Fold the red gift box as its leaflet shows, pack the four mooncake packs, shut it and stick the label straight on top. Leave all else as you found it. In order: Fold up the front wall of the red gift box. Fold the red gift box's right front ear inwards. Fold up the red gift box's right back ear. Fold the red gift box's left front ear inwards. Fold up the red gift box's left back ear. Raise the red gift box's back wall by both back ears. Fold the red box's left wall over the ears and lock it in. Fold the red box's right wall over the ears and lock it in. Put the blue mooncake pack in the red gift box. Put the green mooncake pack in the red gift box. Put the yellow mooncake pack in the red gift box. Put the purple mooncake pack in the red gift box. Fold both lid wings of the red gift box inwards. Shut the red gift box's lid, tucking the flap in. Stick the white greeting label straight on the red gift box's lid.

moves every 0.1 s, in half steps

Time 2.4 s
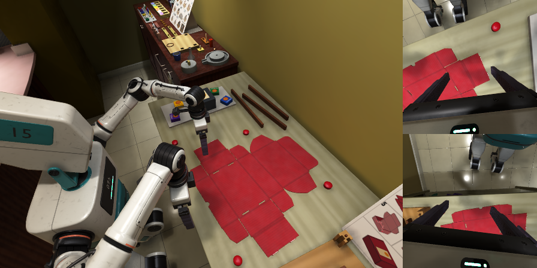C547 R467672326500600500480500598128e431617261 L476694412500600500480500598128e412639448

hold
R500496500 L500496500
R500486500e500486500 L500486500e500486500
R500474500e500472500 L500474500e500472500
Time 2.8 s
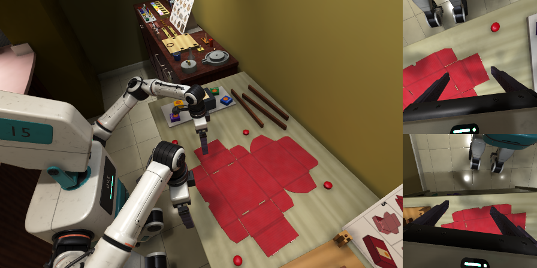C547 R467669326500600500480500598128e431616261 L477692412500600500480500598128e412638448

R500464500e500462500 L500462500e500462500
R500454500e500458500 L500454500e500458500
R500446500e499454503 L500448500e499454498
R500452500e498456501 L500452500e499456498
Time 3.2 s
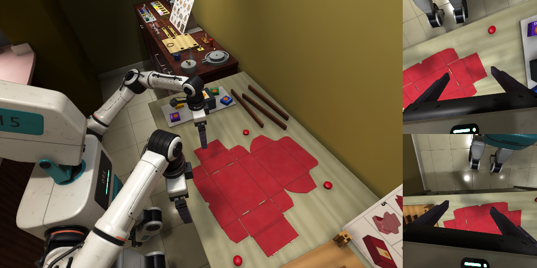C547 R467659326500600500480500598128e431607261 L476682412500600500480500598128e412629448

R500460500e500460500 L500458500e500460500
R500462500e500460500 L500462500e500460500
R500460500e500460500 L500460500e500460500
R500458500e500460500 L500458500e500460500
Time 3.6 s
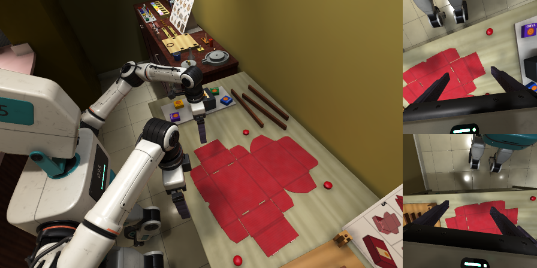C547 R467650326500600500480500598128e431598261 L476673412500600500480500598128e412620448

R500460500e500460500 L500460500e500460500
R500462500e500460500 L500462500e500460500
R500462500e500460500 L500462500e500460500
R500462500e502460499 L500462500e500460500
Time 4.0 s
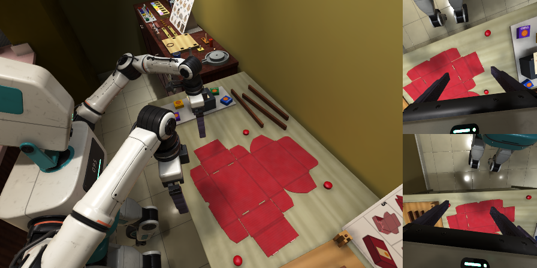C547 R467641326500600500480500598128e431589261 L476664412500600500480500598128e412611448

R500460500e500460500 L500460500e500460500
R500460500e500460500 L500462500e500462500
R500466500e502462499 L500466500e501462502
R500476500e503466496 L500476500e500468504
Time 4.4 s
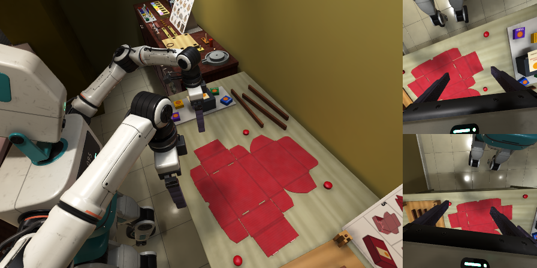C547 R467633326500600500480500598128e431580261 L476656412500600500480500598128e412603448

R500490500 L500488500e499482503
R500498500 L500498500
hold
hold
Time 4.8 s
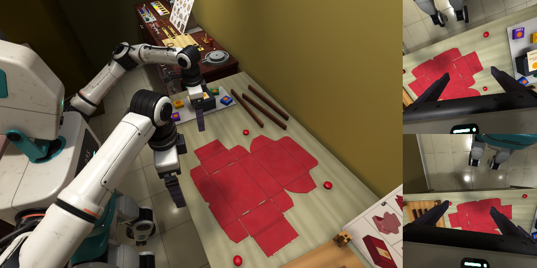C547 R467633326500600500480500598128e432578261 L476656412500600500480500598128e412600448

hold
hold
B507500501
B522500502
B537500503
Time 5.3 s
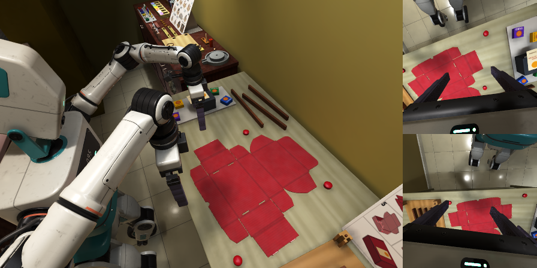C547 R469632327501600500479500598128e435578262 L479655412500600500479500598128e415600449

B544500503
B542500503
B530500503
B513500501
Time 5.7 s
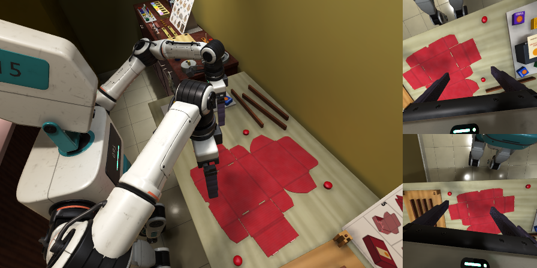C547 R487633331500600500479500598128e453578266 L496656417500600500479500598128e431600453

hold
hold
hold
hold
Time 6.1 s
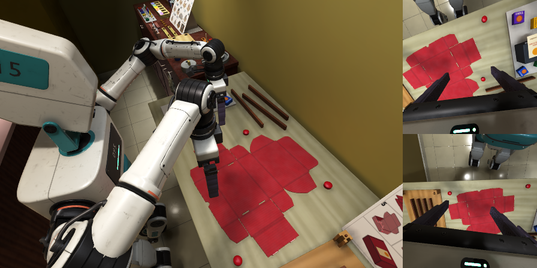C547 R487632332500600500478500598128e453578266 L496655417500600500479500598128e431600453

hold
hold
hold
R499502503
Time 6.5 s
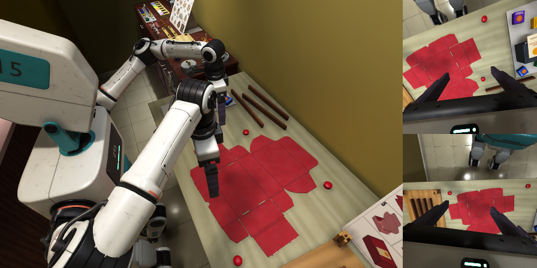C547 R487633332500600500478500598128e453578266 L496655417500600500479500598128e431600453

R498504508504502503500
R492504515509504504500
R488506524513506507500
R484510534516508509500
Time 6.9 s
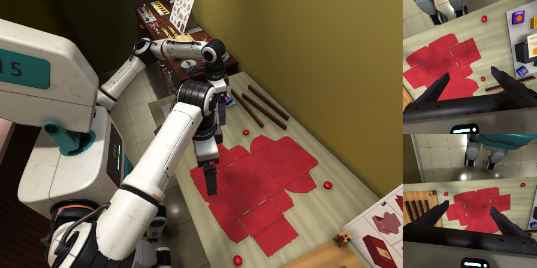C547 R486634335497600506481494598128e454579265 L496655417500600500479500598128e431600453

R480510543520510512500e505508493
R474506550524512515500e502508492
R469504557528516519500e505512488
R468500564532520522500e509516484
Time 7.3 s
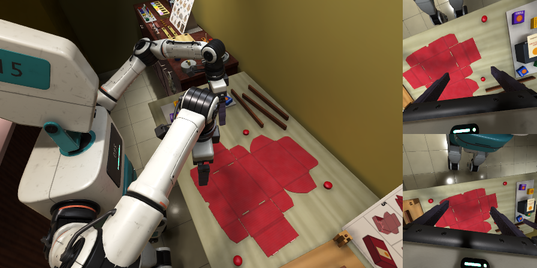C547 R481635344489597520490478597128e455581264 L496655417500600500478500598128e431601453

R466492568535522527500e511520483
R462482573536526533500e511522483
R465472575536530538500e511524483
R468462576539534543500e510526481
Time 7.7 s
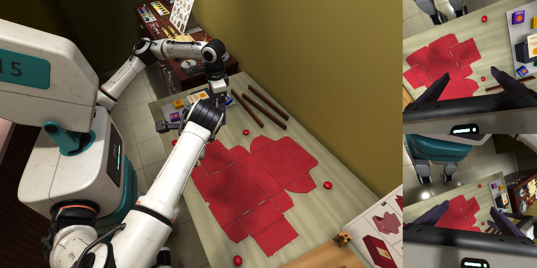C547 R474633359475585547515455588128e458586260 L496655417500600500479500598128e431600453

R474450575540538549500e510528476
R485438569539542556500e510530476
R500428564538544563500
R516424555537548569500
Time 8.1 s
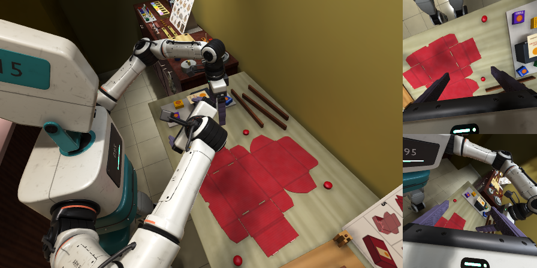C547 R469619377467550580564450558128e460592255 L496655417500600500479500598128e431601453

R532424544533550575500
R553426531532550582500
R575436517529552589500e504534473
R592454503527554594500e499532473
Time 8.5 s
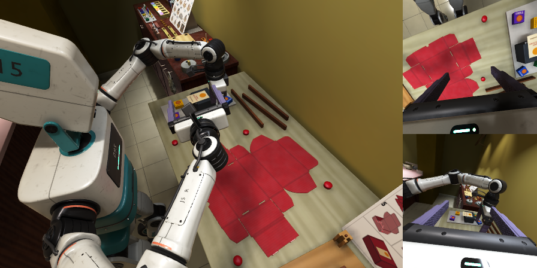C547 R480603384483512598598494517128e461600250 L497655417500600500479500598128e431600453

R596478497524552596500
R589510500519546599500
R576542507512542604500
R566566510508540609500
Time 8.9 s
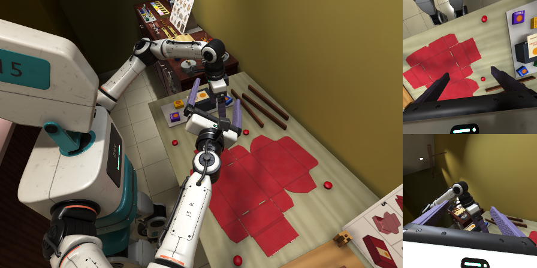C547 R498603384513498599582556490128e463606247 L496655417500600500479500598128e431600453

R558570503510538608500
R554570496513536602500e517522511
R547570491516534598500e515520510
R541574487517536595500e513514511
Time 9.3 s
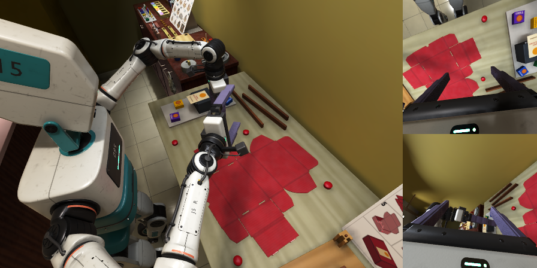C547 R511620384539513591503599484128e466610250 L497655417500600500479500598128e431600453

R533580485516538594500e511512512
R526582481516542594500e512514514
R518586479517544591500e512514514
R509590475516546586500e511514512
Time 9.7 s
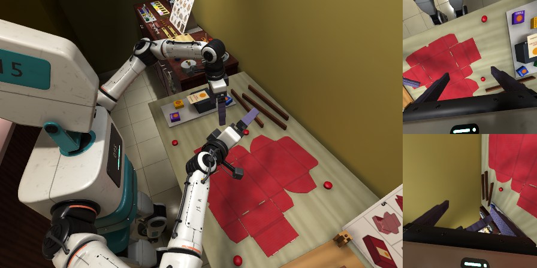C547 R517638380549534580436576506128e469614253 L496655417500600500479500598128e431601453

R500592470515550583500e511514512
R492590468512552582500e511514512
R485588467512552578500e510516510
R477584465509554572500
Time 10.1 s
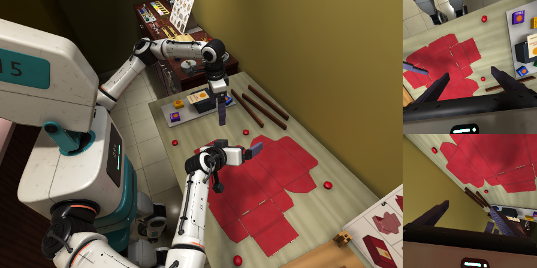C547 R516658373549557566413525543128e471617255 L496655417500600500479500598128e431600453

R470582461506556567500
R466578461504556563500
R461572460501556558500
R458566459498554556500
